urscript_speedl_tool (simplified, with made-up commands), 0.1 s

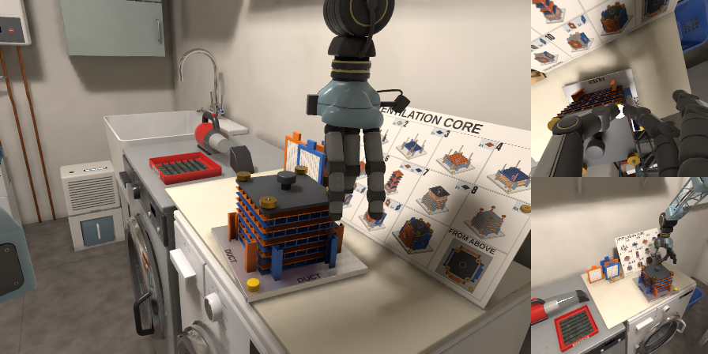R 136 223 563, 2 100 1, 7 1 -100, 5, tips 0 -13 171, 30 96 176, 0 15 175, -30 94 176. Base. Camera 402, 1 36 93, 100 -3 0

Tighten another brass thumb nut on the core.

speedl(in_tool([0.000, 0.000, 0.000, 0.00, 0.00, 0.00]), a=5)
rq_move(255)
set_thumb([0.000, 0.000, 0.000])
set_index([0.000, 0.000, 0.000])
set_middle([0.000, 0.000, 0.000])
set_ring([0.000, 0.000, 0.000])
set_base([0.000, 0.000, 0.00])
